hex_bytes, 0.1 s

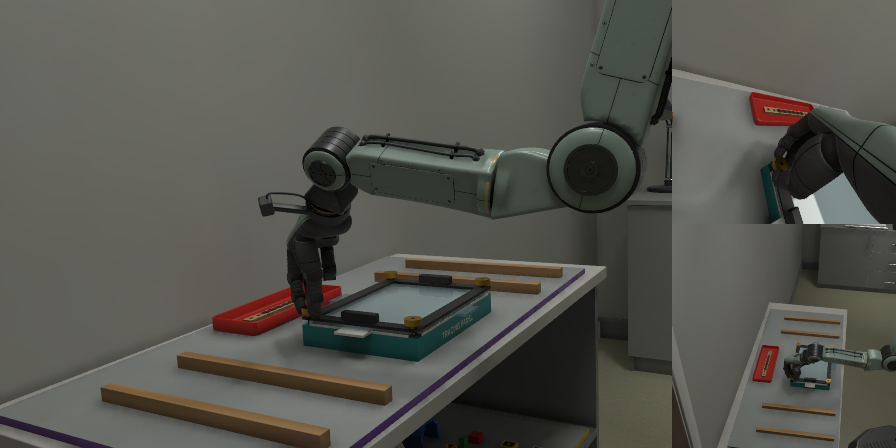R -58 292 1139, 0 100 0, -26 0 97, 15, tips 19 38 148, 31 73 149, 8 71 149, -13 52 67. Base. Camera 370, -1 15 99, 100 6 0

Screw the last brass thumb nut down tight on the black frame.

80080080080B7FE9BAFF6800800800800800800800800800800800800800800800
